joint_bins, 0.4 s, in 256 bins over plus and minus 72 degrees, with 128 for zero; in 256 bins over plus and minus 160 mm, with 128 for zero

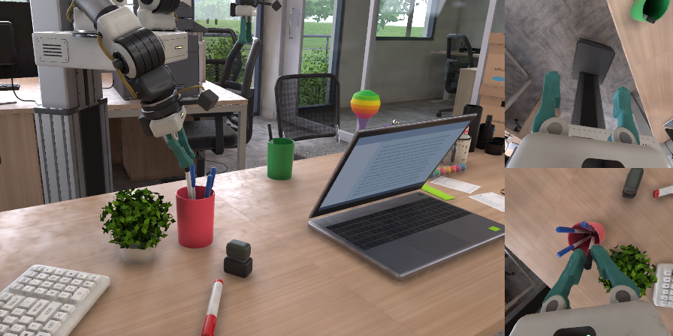R joints 88 69 47 90 -33 41 -46, 386 -491 931, 29 25 -92, 20 -96 -20, 7. L joints -19 2 -8 131 0 47 11, 351 120 1106, 0 0 -100, 0 -100 0, 72. Torso joints 770. Camera 651 -1212 1171, -19 93 -32, 98 21 3

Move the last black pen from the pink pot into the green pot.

129 106 138 149 134 127 142 1 128 128 128 128 128 129 128 255 127
